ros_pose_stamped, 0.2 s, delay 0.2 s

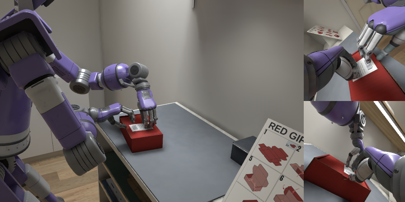R 385 -13 919, 71 -4 -71, 71 -4 71, 24, tips 15 26 124, 21 65 125, 4 65 125, -12 65 121. L 459 -24 907, 5 1 -100, 1 100 1, 20, tips 15 -29 124, 21 -65 126, 4 -65 126, -12 -65 122. Base. Camera 90 -964 1411, 36 86 -37, 92 -38 2
right_pose: {position: {x: 0.3848, y: -0.0135, z: 0.9187}, orientation: {x: 0.672, y: 0.634, z: 0.264, w: 0.278}}
right_gripper: {position: 0.0242}
right_thumb: {thumb_x: 0.0150, thumb_y: 0.0256, thumb_z: 0.1241}
right_index: {index_x: 0.0209, index_y: 0.0649, index_z: 0.1252}
right_middle: {middle_x: 0.0043, middle_y: 0.0646, middle_z: 0.1248}
right_ring: {ring_x: -0.0120, ring_y: 0.0655, ring_z: 0.1211}
left_pose: {position: {x: 0.4585, y: -0.0239, z: 0.9070}, orientation: {x: 0.005, y: 1.000, z: 0.005, w: 0.027}}
left_gripper: {position: 0.0205}
left_thumb: {thumb_x: 0.0147, thumb_y: -0.0293, thumb_z: 0.1243}
left_index: {index_x: 0.0208, index_y: -0.0651, index_z: 0.1256}
left_middle: {middle_x: 0.0042, middle_y: -0.0645, middle_z: 0.1257}
left_ring: {ring_x: -0.0121, ring_y: -0.0647, ring_z: 0.1220}
base: {forward: 0.0000, left: 0.0000, turn_left: 0.000}

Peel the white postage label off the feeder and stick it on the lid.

right_pose: {position: {x: 0.3515, y: -0.0119, z: 0.9362}, orientation: {x: 0.692, y: 0.650, z: 0.215, w: 0.229}}
right_gripper: {position: 0.0214}
right_thumb: {thumb_x: 0.0150, thumb_y: 0.0286, thumb_z: 0.1242}
right_index: {index_x: 0.0209, index_y: 0.0642, index_z: 0.1250}
right_middle: {middle_x: 0.0044, middle_y: 0.0648, middle_z: 0.1249}
left_pose: {position: {x: 0.4585, y: -0.0229, z: 0.9018}, orientation: {x: 0.003, y: 1.000, z: 0.010, w: 0.028}}
left_gripper: {position: 0.0238}
left_thumb: {thumb_x: 0.0148, thumb_y: -0.0294, thumb_z: 0.1251}
left_index: {index_x: 0.0210, index_y: -0.0717, index_z: 0.1270}
base: {forward: 0.0001, left: 0.0000, turn_left: 0.000}
